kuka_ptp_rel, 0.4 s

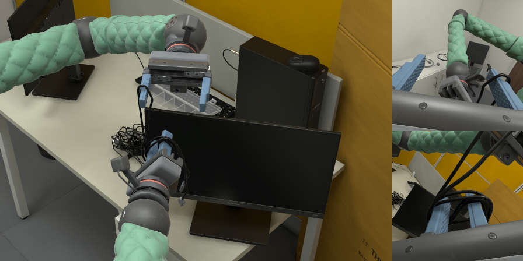R joints 102 36 -108 128 -68 -18 -72, 587 159 600, 10 99 4, 62 -9 78, 26. L joints 63 58 -43 122 145 -47 -48, 612 125 725, -10 -99 -7, -99 10 0, 96. Torso joints 827. Camera 638 -735 1373, 1 77 -64, 100 -1 1

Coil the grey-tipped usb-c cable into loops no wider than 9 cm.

R: PTP_REL {A1 3.33, A2 -1.08, A3 -3.66, A4 0.11, A5 -1.01, A6 -3.08, A7 -12.16}
R: GRIP(27.8)
L: PTP_REL {A1 -0.80, A2 0.51, A3 -0.75, A4 0.20, A5 0.90, A6 0.30, A7 1.17}
